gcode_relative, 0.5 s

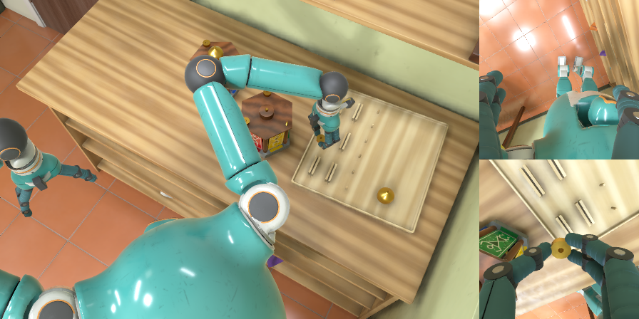R 234 -514 158, -1 -1 -100, -100 -5 1, 15, tips 0 -16 145, 12 15 146, -12 17 147. L 300 146 377, 0 0 -100, 0 -100 0, 126, tips 0 75 145, 12 -74 147, -12 -74 147. Base. Camera -225 -51 1257, 41 -19 -89, -47 -88 -3

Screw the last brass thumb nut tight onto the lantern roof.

T1 G91 G1 X82.7 Y53.0 Z16.2 A0.2 B-0.2 C23.6 S0.6
